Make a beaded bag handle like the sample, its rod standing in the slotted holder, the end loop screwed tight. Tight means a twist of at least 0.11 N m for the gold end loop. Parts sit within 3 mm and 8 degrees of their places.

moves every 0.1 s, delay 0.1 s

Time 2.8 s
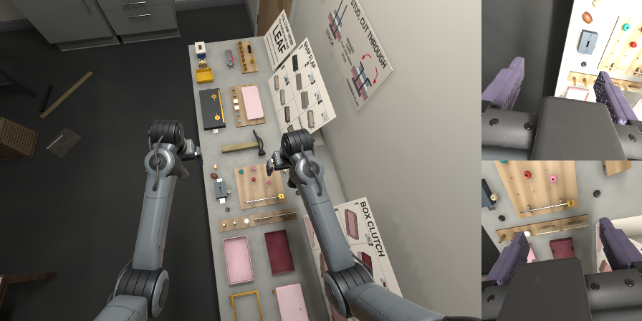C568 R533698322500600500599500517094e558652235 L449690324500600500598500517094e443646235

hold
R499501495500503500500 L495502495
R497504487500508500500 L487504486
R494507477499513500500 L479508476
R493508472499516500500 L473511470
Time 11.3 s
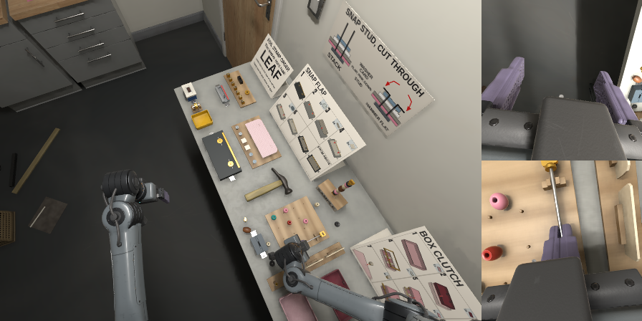C568 R560758262546587521542500409004e587649219 L421700294500600500598500517094e440653206

Re516494522
R500501500e514494521
Re512494520
Re509494519
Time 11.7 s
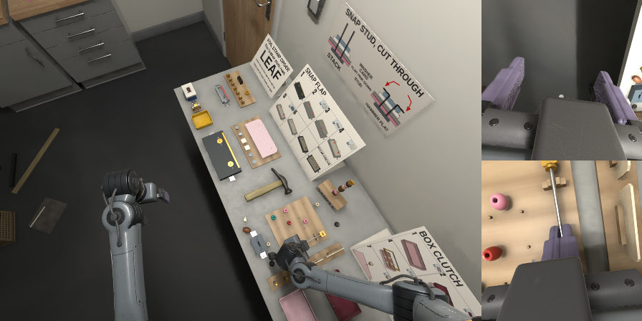C568 R560758262545587521542500409004e593647229 L421700294500600500598500517094e440653206

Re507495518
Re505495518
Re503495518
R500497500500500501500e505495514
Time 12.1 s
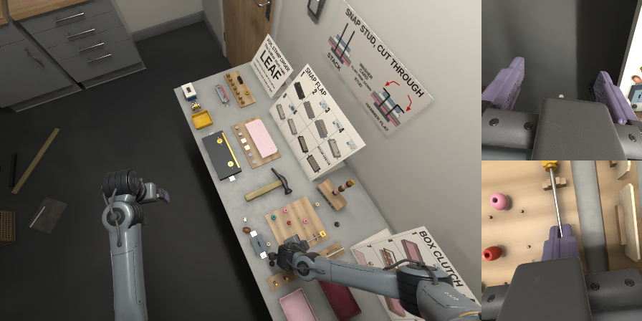C568 R560758262545587521542500409004e596645237 L421700294500600500598500517094e440653206

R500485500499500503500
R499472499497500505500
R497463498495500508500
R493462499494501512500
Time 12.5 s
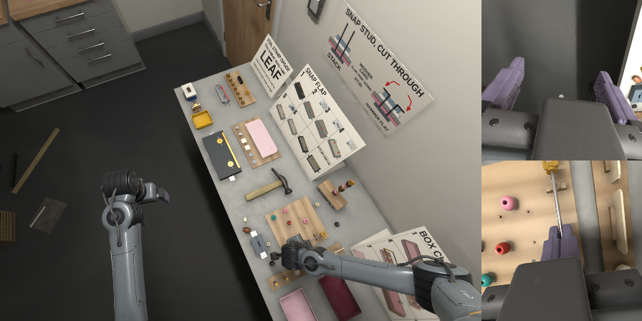C568 R559745262536592516542500409005e606640235 L421700294500600500598500517094e440653206

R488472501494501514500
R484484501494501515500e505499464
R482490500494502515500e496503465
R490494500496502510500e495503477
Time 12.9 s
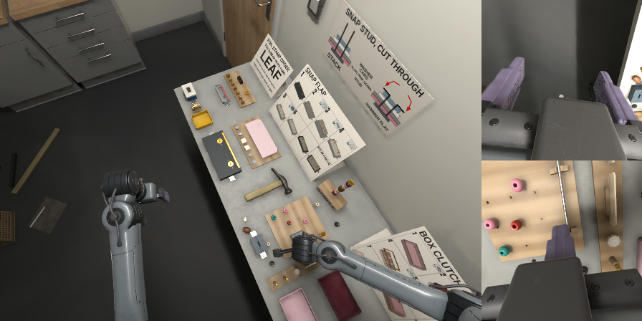C568 R552738262515599507539500408000e610638219 L421700294500600500598500517094e440653206

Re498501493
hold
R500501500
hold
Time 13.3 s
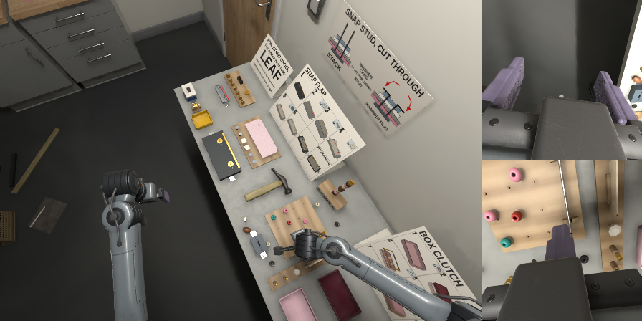C568 R552738262514599506539500408000e610638217 L421700294500600500598500517094e440653206

R500500500
R500500500500500500540
R502503500501500497500
R504507500502499494500
R506511500504499490500
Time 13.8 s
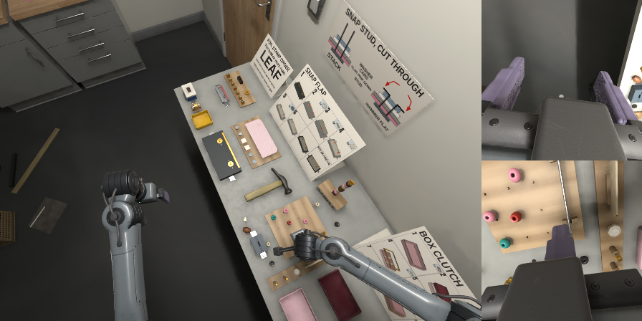C568 R553739262517598507539500408005e610639220 L421700294500600500598500517094e440653206

R508515500506499487500
R510516500506499486500
R511515500506499486500
R508512500505499488500
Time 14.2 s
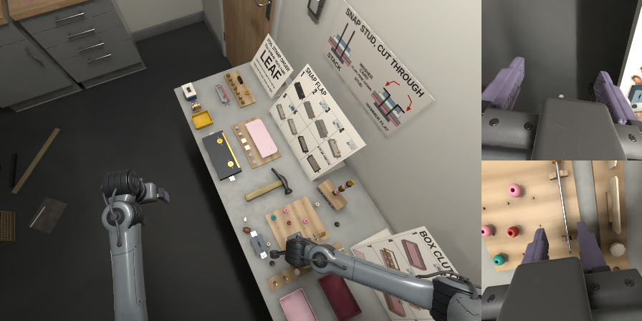C568 R557746262538591517541500409040e606640234 L421700294500600500598500517094e440653206

R505509501504499491500
R503505500
R502501500501500499500
R501500499
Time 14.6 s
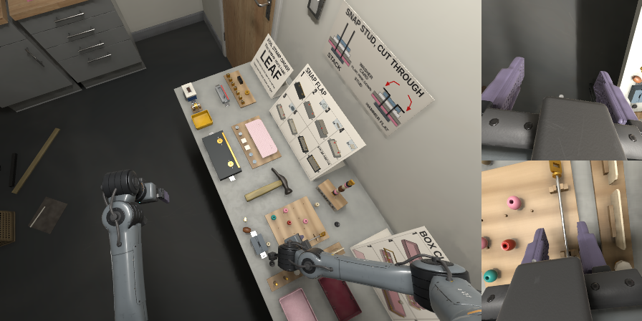C568 R559749262545587521541500409040e602642238 L421700294500600500598500517094e440653206

hold
hold
hold
R503507501
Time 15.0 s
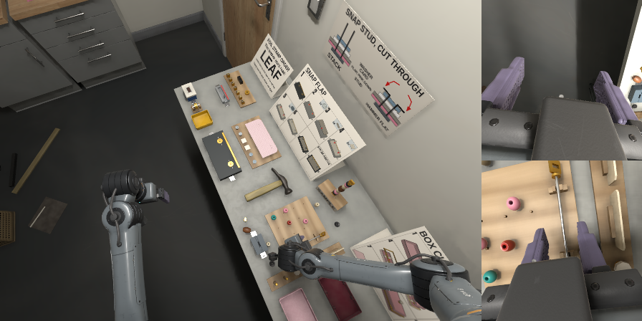C568 R559749262545587521541500409040e602642238 L421700294500600500598500517094e440653206

R505515502500501500500
R506517503500502500500
R505516502
R505513501
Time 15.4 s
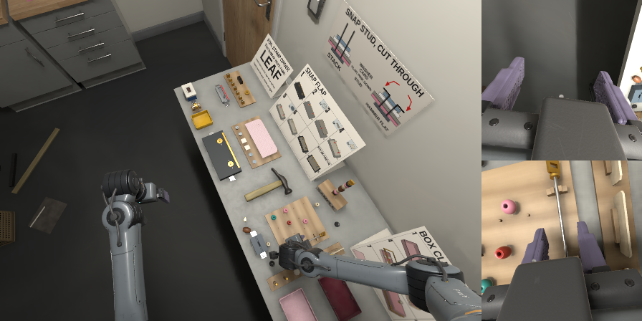C568 R562756263546587520540500408040e598644237 L421700294500600500598500517094e440653206

R503510501
R501505501
hold
R500500500
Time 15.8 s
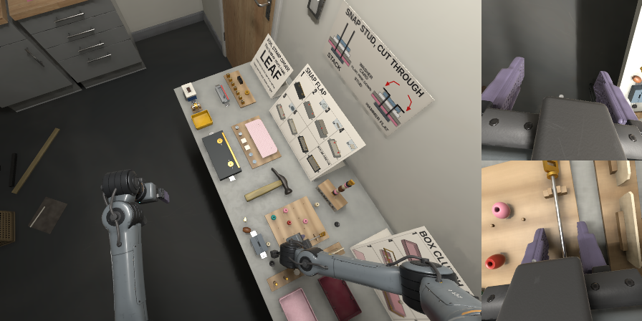C568 R562758264546587520540500408040e597644237 L421700294500600500598500517094e440653206

R501500500500500500460
R500501500
hold
hold
hold
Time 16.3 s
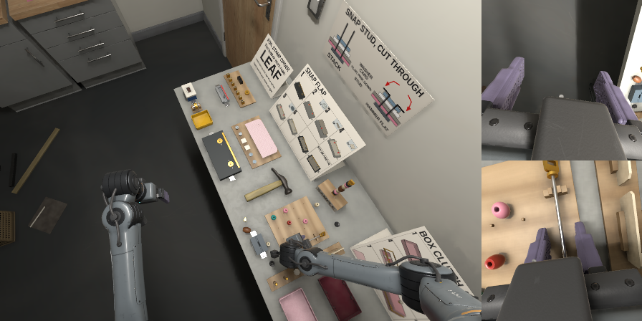C568 R562758264546587520540500408013e597644237 L421700294500600500598500517094e440653206

hold
hold
hold
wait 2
R500486500499500502500
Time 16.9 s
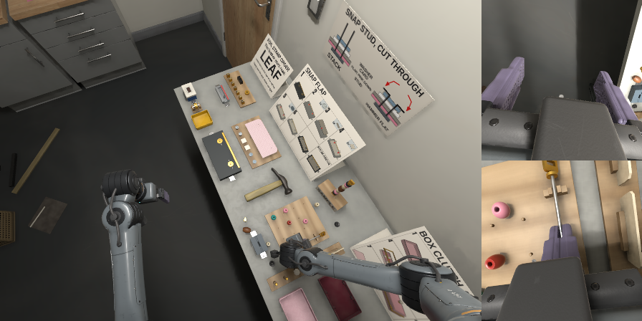C568 R562758264546587520540500408004e597644237 L421700294500600500598500517094e440653206

R500471500497500505500
R498462500496498508500
R493460500495496511500
R488470501494493513500
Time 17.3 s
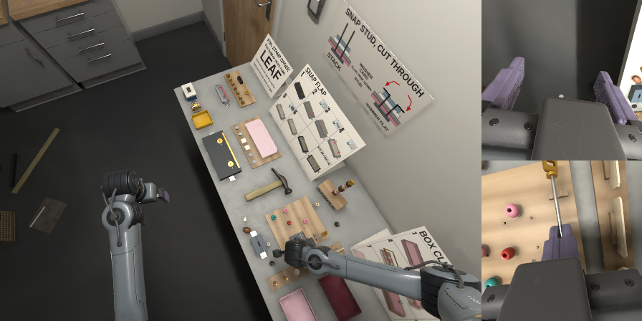C568 R560743263534593516543500410004e610638231 L421700294500600500598500517094e440653206

R484484502493490514500
R482491501492490513500
R481492500492490513500
R482492500491489513500
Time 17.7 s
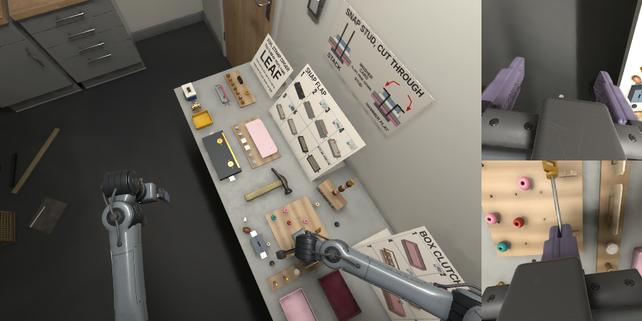C568 R554738264515598509554500416004e612637219 L421700294500600500598500517094e440653206

R483493500490489512500
R483493500490490512500e482511495
R483492499490490511500e482511505
R484491499489489511500
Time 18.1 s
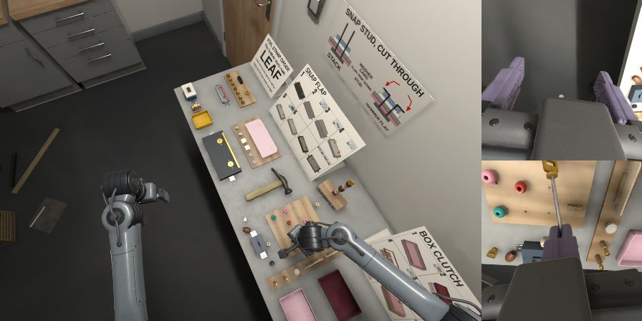C568 R545734264493600494569500428004e605642216 L421700294500600500598500517094e440653206

R483492498488489511500
R483492498488489510500
R483491499487489509500e486506534
R483490499487489509500e495499546
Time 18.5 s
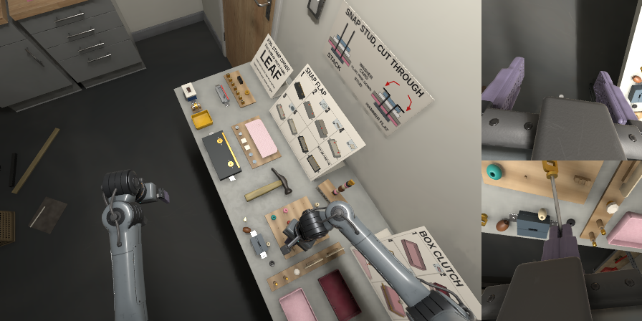C568 R539731263481595477579500439004e597646227 L421700294500600500598500517094e440653206

R484490500487489508500e504490556
R486490499486489508500e504484560
R487490498486489508500e498482558
R487490498486489507500e490482555
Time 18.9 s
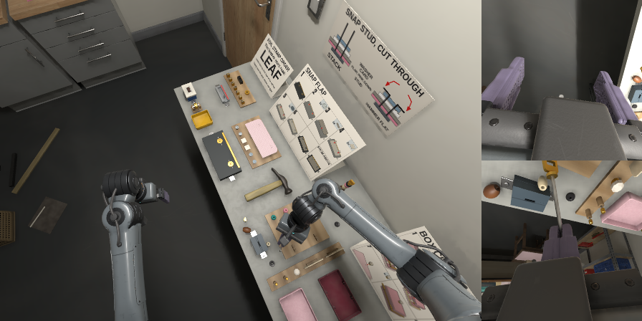C568 R531726262475586454588500453004e597640251 L421700294500600500598500517094e440653206

R487490498486490506500e481483553
R486492499485490505500e472483549
R486495499485491505500e462486544
R484502500486494504500e453490534
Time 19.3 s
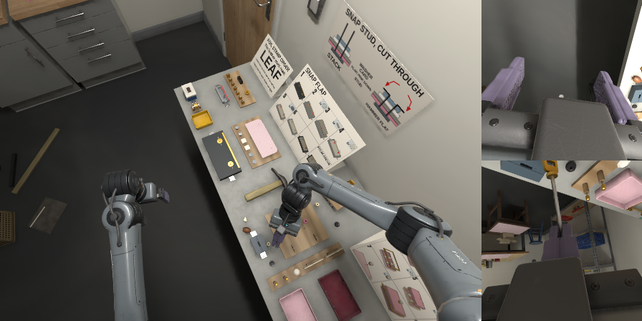C568 R525722261477570433594500467004e585633272 L421700294500600500598500517094e440653206

R482509499487497504500e442494525
R482511499489498503500e435496516
R487509500492499502500e443497508
R491507500495500501500e453498501
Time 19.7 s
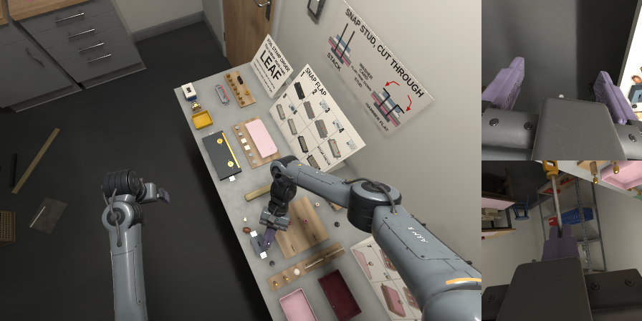C568 R517726260476553419596500472004e559631279 L421700294500600500598500517094e440653206

R494507498496501500500e458498496
R494505501497500501500e463498494
R496501504e480498496
hold
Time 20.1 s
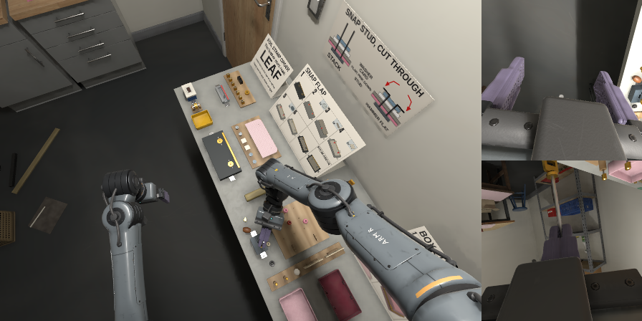C568 R514727261476550417596500472004e544630278 L421700294500600500598500517094e440653206

hold
hold
hold
R500501500
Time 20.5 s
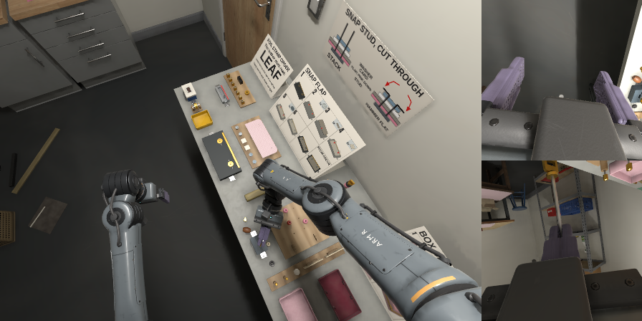C568 R514728261476550417596500472004e544630277 L421700294500600500598500517094e440653206

R500502499501500500500e505501501
R500502499503500499500e513502502
R501502500504500499500e517502503
R500502501503500499500e517500503
